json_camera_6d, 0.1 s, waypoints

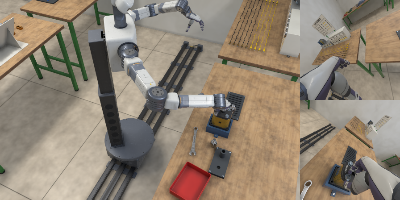R 396 70 1554, 3 69 72, 52 -63 58, 13, tips 16 28 124, 15 65 125, 6 45 64, -10 42 57, -22 41 51. L 329 -519 1952, 3 69 73, -99 14 -9, 96, tips 15 12 123, 21 -106 124, 4 -106 125, -13 -107 122, -28 -104 102. Base. Camera 1372, -3 -69 -73
{"right": {"position": [0.396, 0.070, 1.554], "rotation": [-0.853, -0.362, 0.376, 0.521, -0.628, 0.578], "gripper": 0.013, "thumb": [0.016, 0.028, 0.124], "index": [0.015, 0.065, 0.125], "middle": [0.006, 0.045, 0.064], "ring": [-0.010, 0.042, 0.057], "little": [-0.022, 0.041, 0.051]}, "left": {"position": [0.329, -0.519, 1.952], "rotation": [0.167, 0.713, -0.681, -0.985, 0.143, -0.093], "gripper": 0.096, "thumb": [0.015, 0.012, 0.123], "index": [0.021, -0.106, 0.124], "middle": [0.004, -0.106, 0.125], "ring": [-0.013, -0.107, 0.122], "little": [-0.028, -0.104, 0.102]}, "base": [0.000, 0.000, 0.000]}

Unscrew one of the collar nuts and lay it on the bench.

{"right": {"position": [0.397, 0.069, 1.553], "rotation": [-0.348, -0.675, 0.651, 0.937, -0.272, 0.218], "gripper": 0.013, "thumb": [0.015, 0.027, 0.124], "index": [0.015, 0.066, 0.125], "middle": [0.006, 0.044, 0.071], "ring": [-0.010, 0.040, 0.062], "little": [-0.021, 0.039, 0.056]}, "left": {"position": [0.330, -0.519, 1.953], "rotation": [0.168, 0.714, -0.680, -0.985, 0.143, -0.093], "gripper": 0.096, "thumb": [0.015, 0.012, 0.123], "index": [0.021, -0.106, 0.124], "middle": [0.004, -0.106, 0.125], "ring": [-0.013, -0.107, 0.122], "little": [-0.028, -0.104, 0.102]}, "base": [0.000, 0.000, 0.001]}
